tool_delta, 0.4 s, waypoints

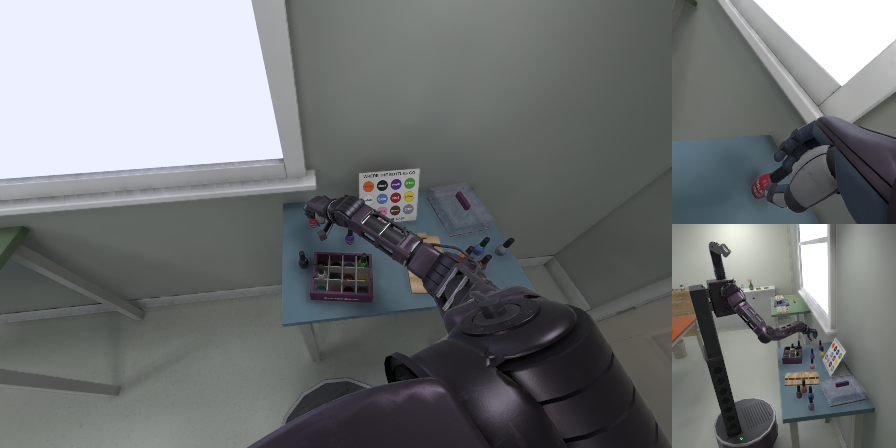R -67 617 484, -17 97 19, -65 -25 72, 24, tips 13 21 104, 20 58 105, 5 57 105, -9 34 56, -18 33 50. Base. Camera 718, 0 80 60, 100 0 0

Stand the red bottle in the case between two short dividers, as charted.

R471544513490498509499t500500500i500500500r500500500l500500500
